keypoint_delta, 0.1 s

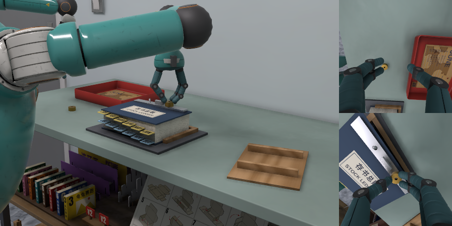R 1 303 1213, 0 100 0, 95 0 32, 13, tips 0 -15 145, 12 14 146, -12 15 146. L -361 284 1505, -1 100 0, 64 1 77, 50, tips 0 34 145, 12 -33 147, -12 -33 146. Base. Camera 406, 0 28 96, 100 -1 0

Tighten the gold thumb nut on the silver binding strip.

R499503501513500513490500485t500502499i500498499m500498499 L500500500504500504498500497t500500500i500499500m500500500 B500500500
